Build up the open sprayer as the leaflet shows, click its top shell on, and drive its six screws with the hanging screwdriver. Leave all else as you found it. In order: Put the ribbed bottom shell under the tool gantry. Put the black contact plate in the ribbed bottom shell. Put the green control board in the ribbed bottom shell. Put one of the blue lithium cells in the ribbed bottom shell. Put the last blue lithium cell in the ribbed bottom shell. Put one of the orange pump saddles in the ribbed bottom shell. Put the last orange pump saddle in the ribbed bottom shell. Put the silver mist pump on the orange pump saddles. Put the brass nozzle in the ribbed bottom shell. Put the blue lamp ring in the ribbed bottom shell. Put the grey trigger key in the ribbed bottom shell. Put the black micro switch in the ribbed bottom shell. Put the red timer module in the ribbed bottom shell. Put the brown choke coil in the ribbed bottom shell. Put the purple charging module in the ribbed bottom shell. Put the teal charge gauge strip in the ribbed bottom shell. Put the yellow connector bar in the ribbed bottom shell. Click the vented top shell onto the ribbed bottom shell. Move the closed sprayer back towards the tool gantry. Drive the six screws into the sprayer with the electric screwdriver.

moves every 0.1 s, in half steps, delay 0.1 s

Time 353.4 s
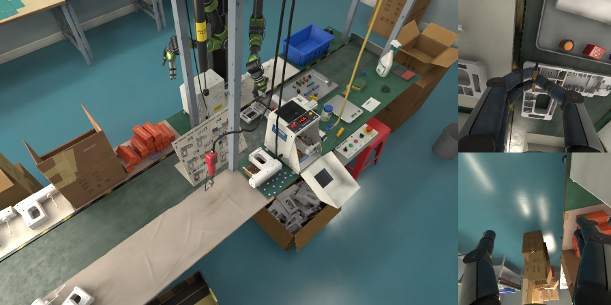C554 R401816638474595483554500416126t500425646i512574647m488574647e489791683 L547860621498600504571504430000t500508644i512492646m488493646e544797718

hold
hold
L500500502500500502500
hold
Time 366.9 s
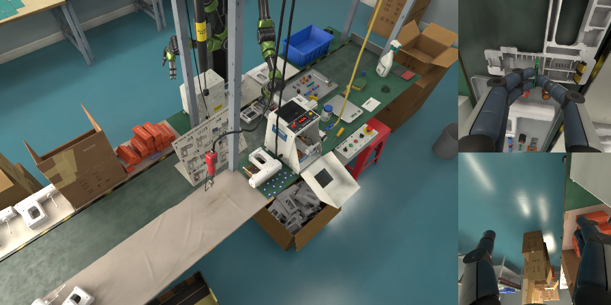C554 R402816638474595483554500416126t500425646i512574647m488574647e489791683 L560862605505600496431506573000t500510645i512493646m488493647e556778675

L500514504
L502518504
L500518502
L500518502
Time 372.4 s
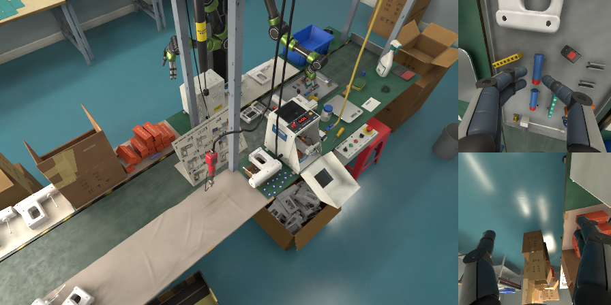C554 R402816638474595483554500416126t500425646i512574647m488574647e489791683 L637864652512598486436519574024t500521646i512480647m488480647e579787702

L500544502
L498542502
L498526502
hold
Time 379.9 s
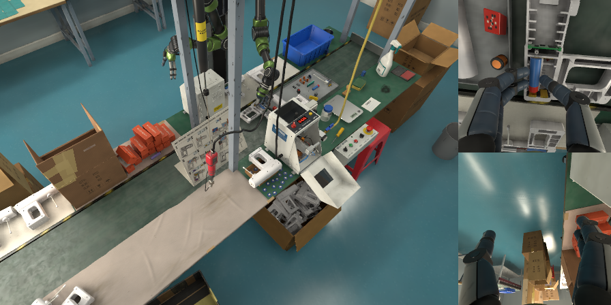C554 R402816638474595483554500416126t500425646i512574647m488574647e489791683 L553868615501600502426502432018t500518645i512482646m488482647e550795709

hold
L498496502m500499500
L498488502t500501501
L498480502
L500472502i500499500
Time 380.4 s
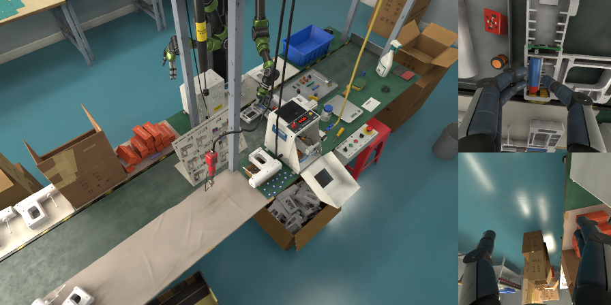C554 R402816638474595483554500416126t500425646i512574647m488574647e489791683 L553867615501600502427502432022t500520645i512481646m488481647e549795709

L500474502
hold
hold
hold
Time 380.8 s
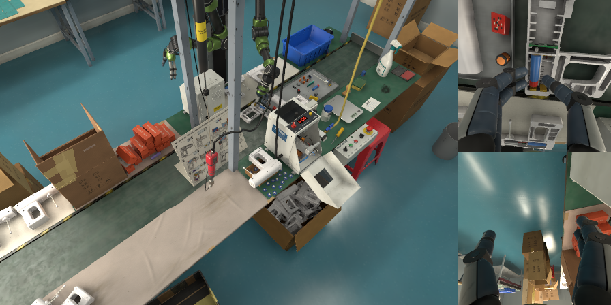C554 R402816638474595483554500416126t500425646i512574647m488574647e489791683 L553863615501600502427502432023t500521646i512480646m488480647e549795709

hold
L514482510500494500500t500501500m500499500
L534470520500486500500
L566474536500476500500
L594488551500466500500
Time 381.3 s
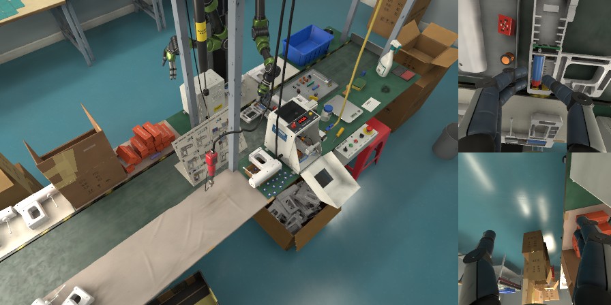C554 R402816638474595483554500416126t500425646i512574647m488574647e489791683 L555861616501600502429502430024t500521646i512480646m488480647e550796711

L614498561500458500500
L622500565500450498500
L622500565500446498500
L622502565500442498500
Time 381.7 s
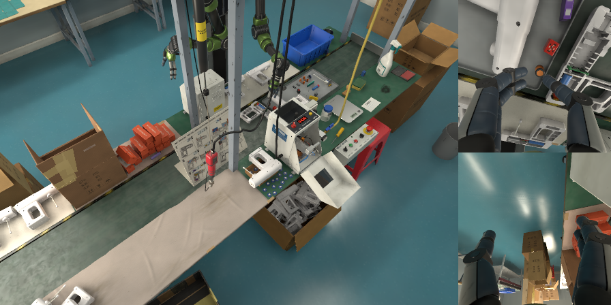C554 R402816638474595483554500416126t500425646i512574647m488574647e489791683 L573860625500600502447502415025t500522646i512480646m488480647e551797718

L622502565500440498500
L622502565500438498500
L622502565500438498500
L624502565502438498500
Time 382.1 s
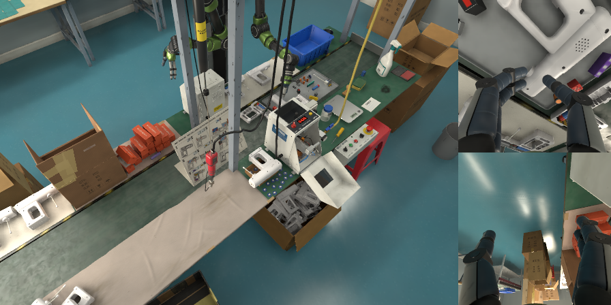C554 R402816638474595483554500416126t500425646i512574647m488574647e489791683 L595860636499600502480502402025t500522646i512480646m488480647e551798723

L624502565502438498500
L624502565502438498500
L622502565500440498500
L622500563500442498500
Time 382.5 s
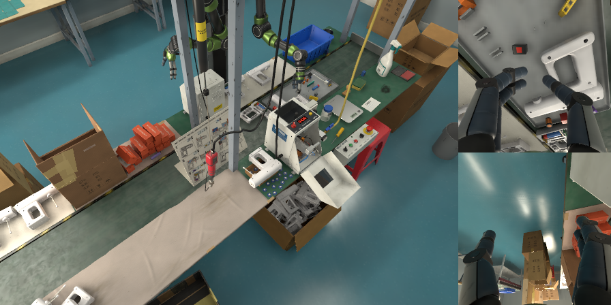C554 R402816638474595483554500416126t500425646i512574647m488574647e489791683 L619861648498600502523503403025t500522646i512480646m488480647e555797723

L620502563502446498500
L618502561502450498500
L606506555502458498500
L592508549502466498500
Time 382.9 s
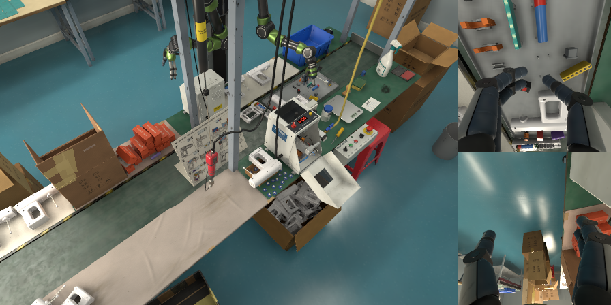C554 R402816638474595483554500416126t500425646i512574647m488574647e489791683 L638861657498600502549503413025t500522646i512480646m488480647e561796721

L572512537502476498500
L552514528502484498500
L528510516500490498500
L512504508500496498500
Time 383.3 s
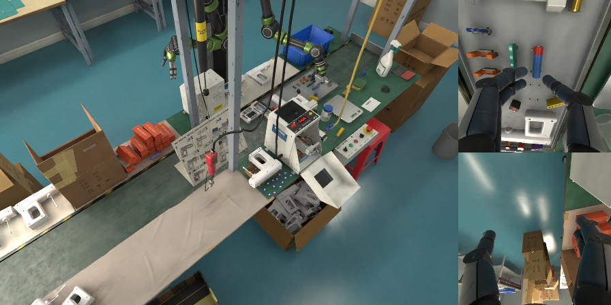C554 R402816638474595483554500416126t500425646i512574647m488574647e489791683 L653864665497600502564503423025t500522646i512480646m488480647e569794719

hold
hold
hold
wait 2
L498516500
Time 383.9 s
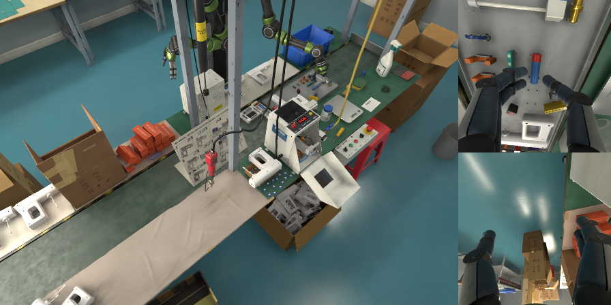C554 R402816638474595483554500416126t500425646i512574647m488574647e489791683 L654864665498600502565503424025t500522646i512480646m488480647e569794719

L498536500
L498546500
L500542500
L500526502
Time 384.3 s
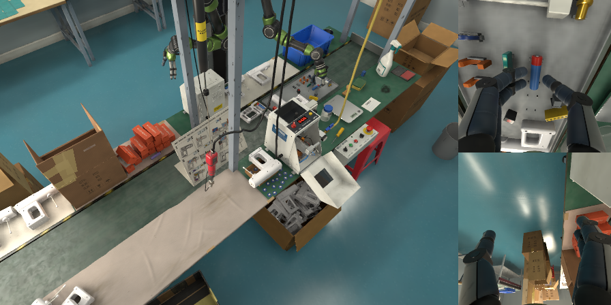C554 R402816638474595483554500416126t500425646i512574647m488574647e489791683 L654871665498600502565503424025t500522646i512480646m488480647e570794718

L500512502
hold
hold
hold
Lt500494500i500504501m500505500
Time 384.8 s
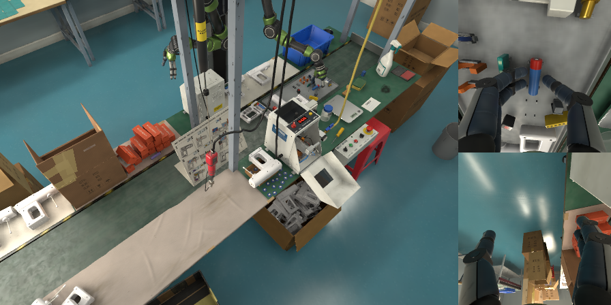C554 R402816638474595483554500416126t500425646i512574647m488574647e489791683 L654873665498600502565503424025t500522646i512480646m488480647e571793718

hold
Lt500494500i500505500m500505500
Lt500494500i500506500m500505500
Lt500498499i500502499m500501499
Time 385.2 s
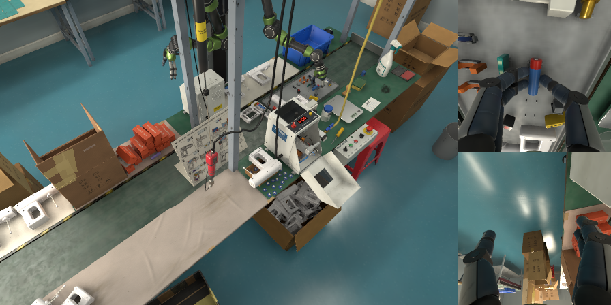C554 R402816638474595483554500416126t500425646i512574647m488574647e489791683 L654873665498600502565503424015t500516646i512484647m488484647e571793718

Lt500495497i500504498m500504498
Lt500491496i500507497m500507497
Lt500488495i500509496m500509497
Lt500489496
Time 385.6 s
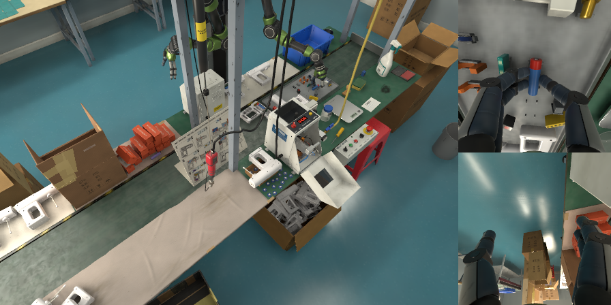C554 R402816638474595483554500416126t500425646i512574647m488574647e489791683 L654873665498600502565503424013t500515645i512485647m488484646e571793718

Lt500490496i500509497
hold
hold
L498472500
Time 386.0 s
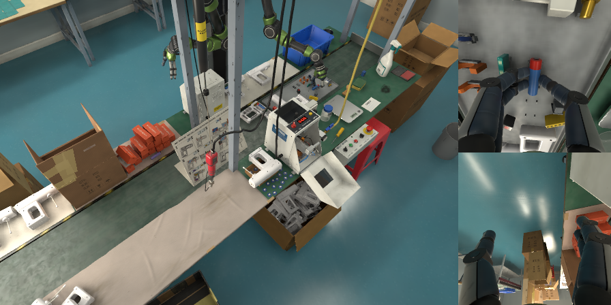C554 R402816638474595483554500416126t500425646i512574647m488574647e489791683 L654873665498600502565503424012t500514645i512485647m488485646e571793718

L494446498500502500500
L470424486500512498500
L440424470502524498500
L406446453502534498500
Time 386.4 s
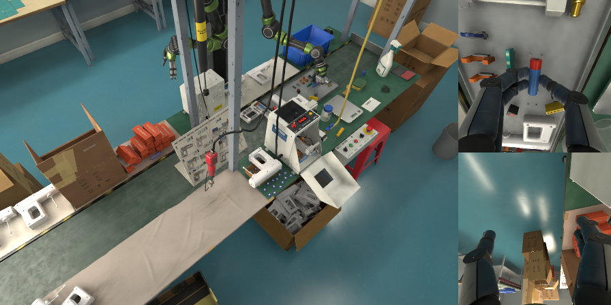C554 R402816638474595483554500416126t500425646i512574647m488574647e489791683 L651864664499600502562503421012t500514645i512485647m488485646e568794719

L388470443502540498500
L378490437504546498500
L376498435504550498500
L376502435504554498500
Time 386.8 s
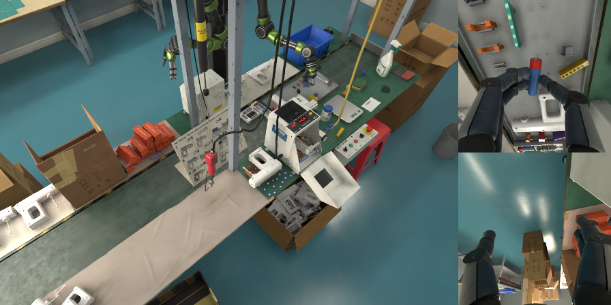C554 R402816638474595483554500416126t500425646i512574647m488574647e489791683 L632859654502600505541504409012t500514645i512485647m488485646e559797722

L374504435504556498500
L374502435506558500500
L374502435506558500500
L376502435506558500500
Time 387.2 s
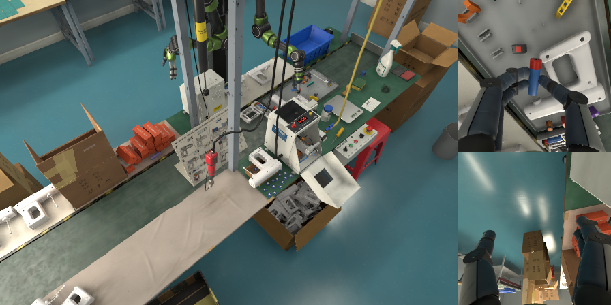C554 R402816638474595483554500416126t500425646i512574647m488574647e489791683 L610860643505600507508507401012t500514645i512485647m488485646e553797724

L376502435506558500500
L376502435508558502500
L376502435508558502500
L374502435508556502500
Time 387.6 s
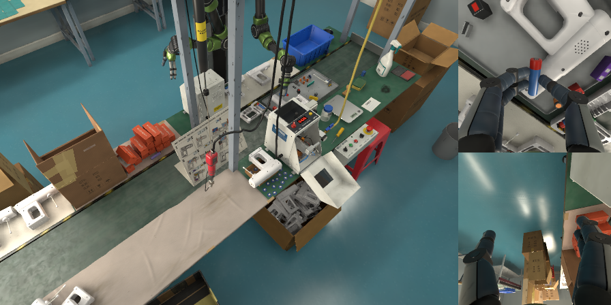C554 R402816638474595483554500416126t500425646i512574647m488574647e489791683 L589860631509599510473512404012t500514645i512485647m488485646e551797721

L374500435508552502500
L376500435508548502500
L380502437508544502500
L392506445506538502500
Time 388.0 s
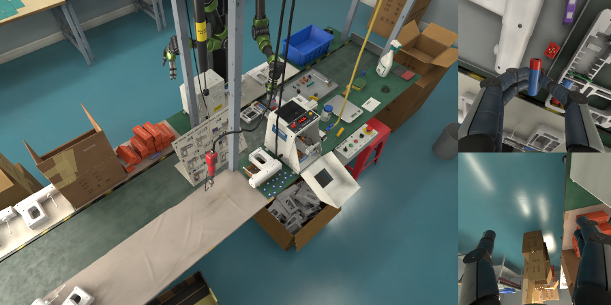C554 R402816638474595483554500416126t500425646i512574647m488574647e489791683 L564861619512598512442517420012t500514645i512485647m488485646e550795710

L408510453504530502500
L428514463504522502500
L448514474502516502500
L470510486
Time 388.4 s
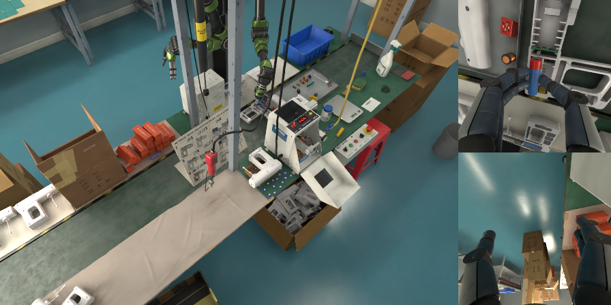C554 R401816638474595483554500416126t500425646i512574647m488574647e489791683 L551863612514598513431519430012t500514645i512485647m488485646e548794703

L486506496500504502500
hold
hold
hold
hold
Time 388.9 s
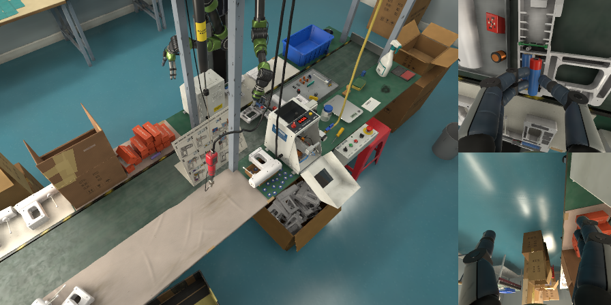C554 R402816638474595483554500416126t500425646i512574647m488574647e489791683 L549864611513598513429519432012t500514645i512485647m488485646e547793701

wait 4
L498506502500498502500
L498512500
L498514500502498502500
L500510500
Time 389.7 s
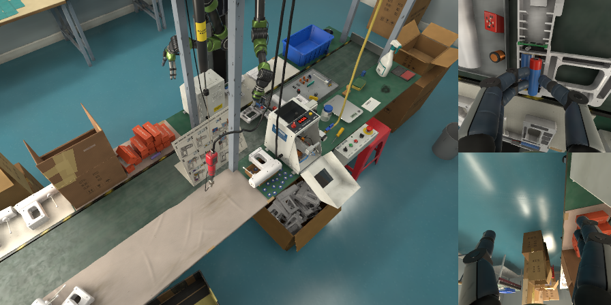C554 R401816638474595483554500416126t500425646i512574647m488574647e489791683 L548866611512598513429518432012t500514645i512485647m488485646e548792700

L500506502
Lt500491497i500510496m500509496
hold
hold
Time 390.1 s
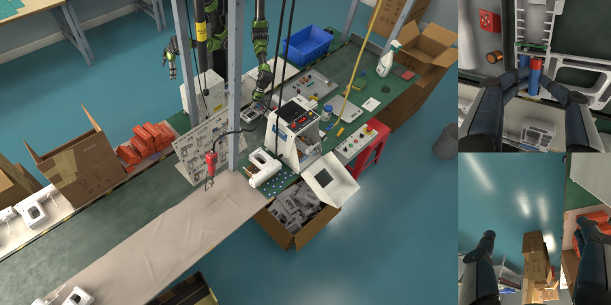C554 R402816638474595483554500416126t500425646i512574647m488574647e489791683 L548867611512598514429519432012t500514645i512485647m488485646e548792699

hold
Lt500493498i500507498m500506498
Lt500498499i500502499m500502499
Lt500501500i500499500m500499500
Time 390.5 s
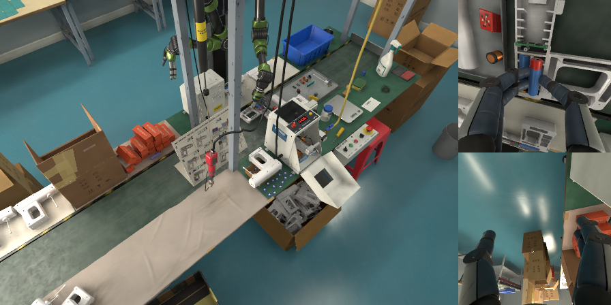C554 R402816638474595483554500416126t500425646i512574647m488574647e489791683 L548867611512598514429518432013t500515646i512485647m488485646e548792699

Lt500502500i500498500m500498500
Lt500503500i500497500m500497500
Lt500504500i500497500m500497500
hold
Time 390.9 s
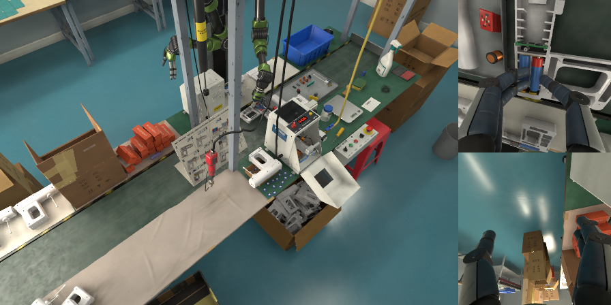C554 R401816638474595483554500416126t500425646i512574647m488574647e489791683 L548867611512598514429518432017t500517646i512483647m488483646e548792699

hold
L500498502t500501500i500499500
L500492502
L500486502
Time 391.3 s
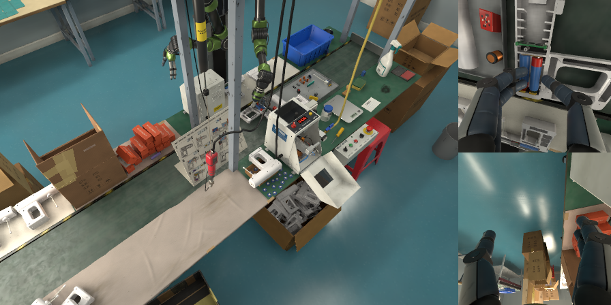C554 R402816638474595483554500416126t500425646i512574647m488574647e489791683 L548867611512598514429518432023t500520646i512481647m488481646e548792700

L500480502
L500476502
hold
L500490502
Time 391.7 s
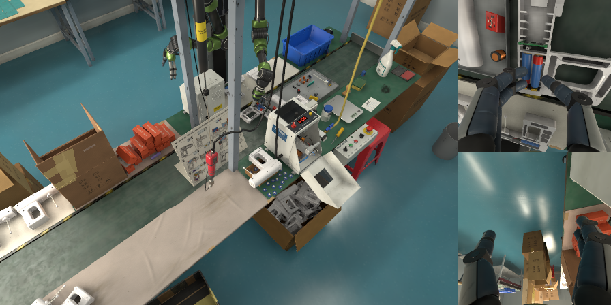C554 R401816638474595483554500416126t500425646i512574647m488574647e489791683 L548863611512598514429518432023t500521646i512480647m488481646e548792700

hold
hold
hold
L512484514498496500500t500508500i500492500m500491501
L530474528496490500500t500515500i500486500m500485501
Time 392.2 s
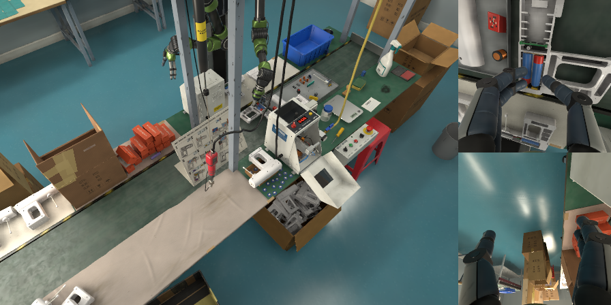C554 R401816638474595483554500416126t500425646i512574647m488574647e489791683 L549862611512598514430518431026t500522646i512479647m488479646e548793701

L556476550494480500500t500513500i500487500m500487500
L578488569494472500500
L593496583494464500500
L599498589492458498500
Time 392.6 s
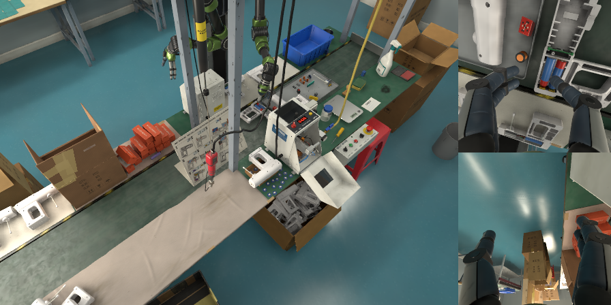C554 R401816638474595483554500416126t500425646i512574647m488574647e489791683 L561859621510599512441515421051t500535646i512466647m488467646e549796713

L601498591492454498500m500499500
L601498591492452498500
L601500589492450498500
L599500589492448498500
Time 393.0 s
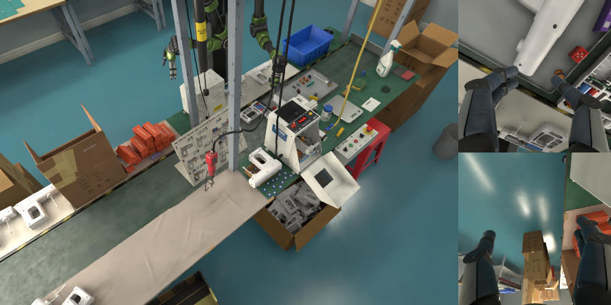C554 R402816638474595483554500416126t500425646i512574647m488574647e489791683 L579859636507599509466511407052t500535646i512466647m488466646e547798727

L601500589492446500500
L601500591494446500500
L601500589494446500500
L601500589494448500500
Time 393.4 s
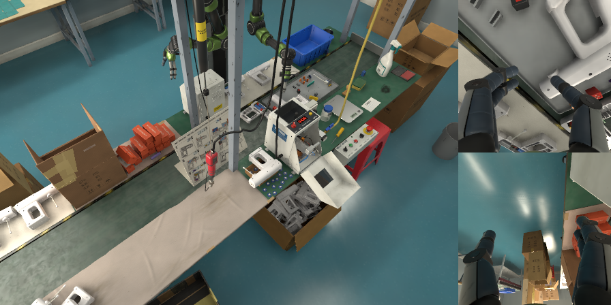C554 R402816638474595483554500416126t500425646i512574647m488574647e489791683 L597859652503600506498506400052t500535646i512466647m488466646e544798734

L601500589494448500500
L601498589496450500500
L599500587496454500500
L597502583498460500500
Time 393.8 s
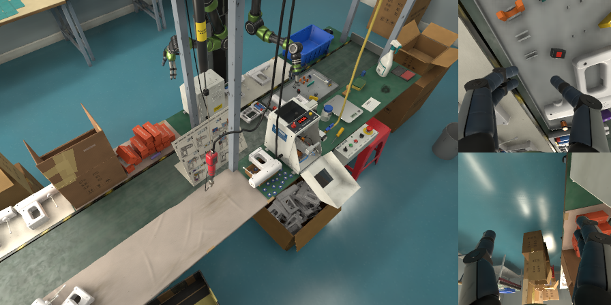C554 R402816638474595483554500416126t500425646i512574647m488574647e489791683 L613859665501600503525503403052t500535646i512466647m488466646e542798735

L587504575498466500500
L576508565500472500500
L558512550500480500500
L542516536500486500500
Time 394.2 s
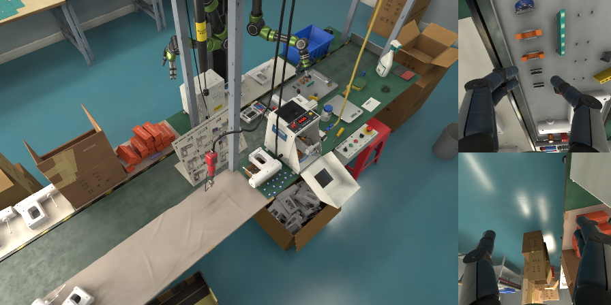C554 R402816638474595483554500416126t500425646i512574647m488574647e489791683 L628860677499600501544501410052t500535646i512466647m488466646e544798733

L524510522500492500500
L510506510
hold
hold
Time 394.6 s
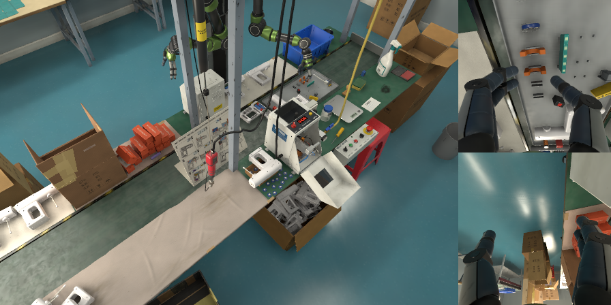C554 R402816638474595483554500416126t500425646i512574647m488574647e489791683 L632862681499600501548502412052t500535646i512466647m488466646e546798732

hold
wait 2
L500516502
L500534502
L500546502
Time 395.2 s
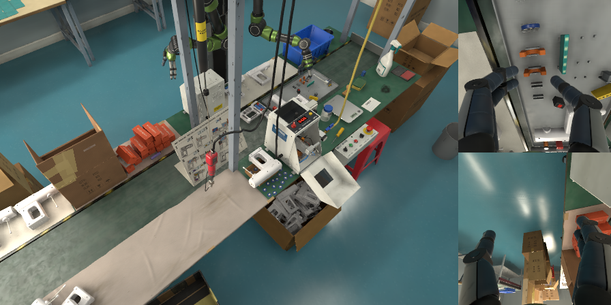C554 R402816638474595483554500416126t500425646i512574647m488574647e489791683 L633865681499600501548502412052t500535646i512466647m488466646e547798731

L500542500
L500528500
hold
hold
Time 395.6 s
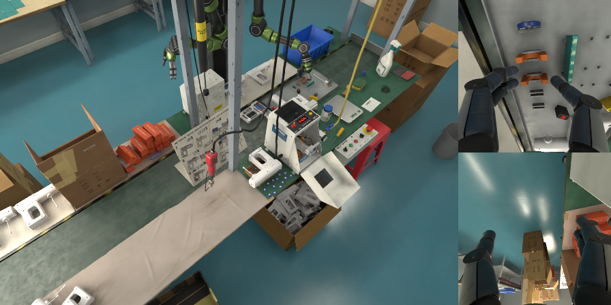C554 R402816638474595483554500416126t500425646i512574647m488574647e489791683 L633871681499600501548502412052t500535646i512466647m488466646e548798731

hold
Lt500495500i500504500m500504500
Li500505500m500505500
Lt500495500i500505500
Lt500494500i500505500m500505500
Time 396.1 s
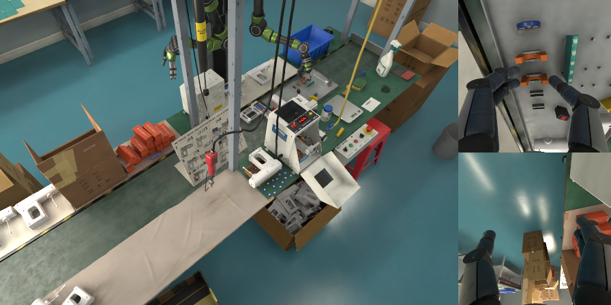C554 R402816638474595483554500416126t500425646i512574647m488574647e489791683 L633871681499600501548502412044t500531646i512470647m488470647e548798731

Li500505500m500505500
Lt500498499i500502499m500502499
Lt500494498i500504499m500506499
Lt500489497i500507498m500509498
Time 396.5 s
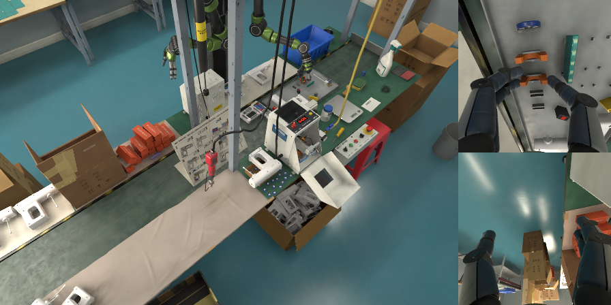C554 R402816638474595483554500416126t500425646i512574647m488574647e489791683 L633871681499600501548502412039t500529646i512474646m488470647e548798731

Lt500487496i500508498m500511497
Lt500488497i500507498m500514497
Lm500515497
Lm500516497
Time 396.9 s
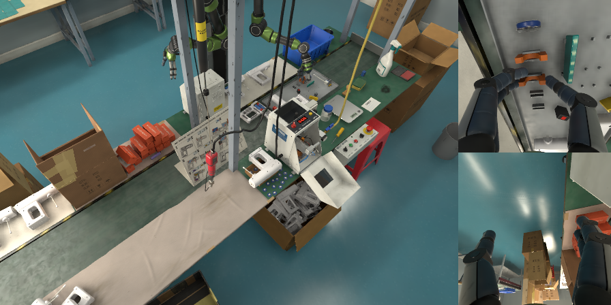C554 R402816638474595483554500416126t500425646i512574647m488574647e489791683 L633871681499600501548502412032t500525645i512483644m488469647e548798731

Lm500517496
hold
L498494502
L498472502
L496446496500502500500
L478428474500512500500
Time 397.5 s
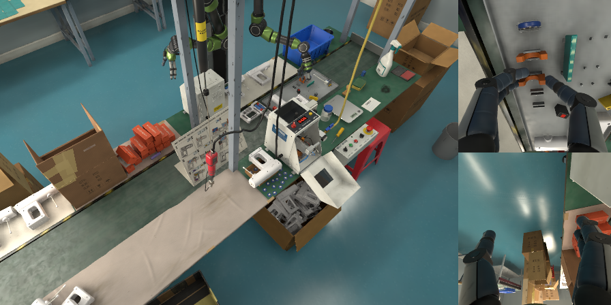C554 R402816638474595483554500416126t500425646i512574647m488574647e489791683 L633868681499600501548502412032t500525645i512483644m488469647e547798731

L456426450500526500500
L433448424500538500500
L417472405500548500500
L409492397498554500500
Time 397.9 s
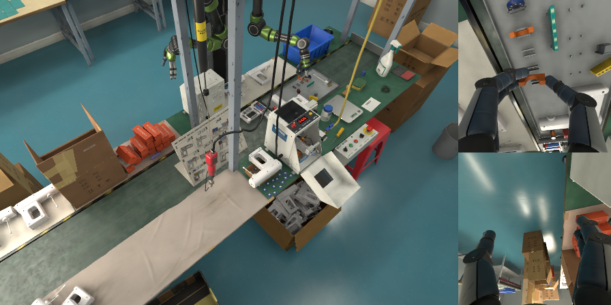C554 R402816638474595483554500416126t500425646i512574647m488574647e489791683 L623857669500600502530502405031t500525645i512483644m488469647e545798732

L409500393498558500500
L409502393498560502500
L409502393498562502500
L409502393498564502500
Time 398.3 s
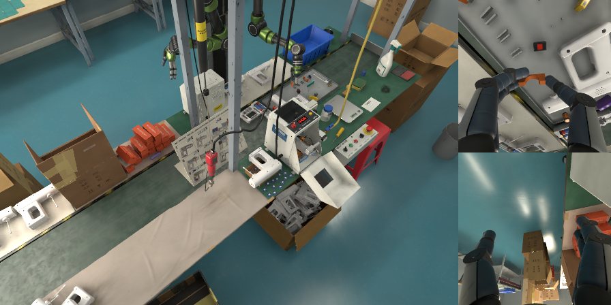C554 R402816638474595483554500416126t500425646i512574647m488574647e489791683 L609857653501600502499502400031t500525645i512483644m488469647e547798731

L409504393498566502500
L409502391500566502500
L409502391500566502500
L407502391498564502500
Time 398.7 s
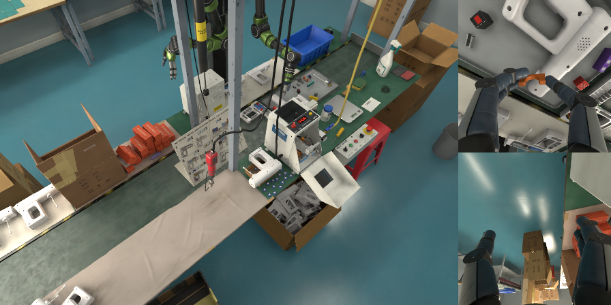C554 R402816638474595483554500416126t500425646i512574647m488574647e489791683 L591858632501600502456502410031t500525645i512483644m488469647e553797720

L407504393498562502500
L409502395498556502500
L413502397500552500500
L421504407500544500500
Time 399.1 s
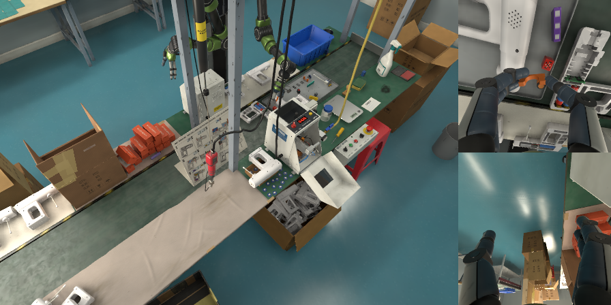C554 R402816638474595483554500416126t500425646i512574647m488574647e489791683 L575859614501600502428502431031t500525645i512483644m488469647e556794705

L431508419498536502500
L444514440498526502500
L460516456498518502500
L476512476
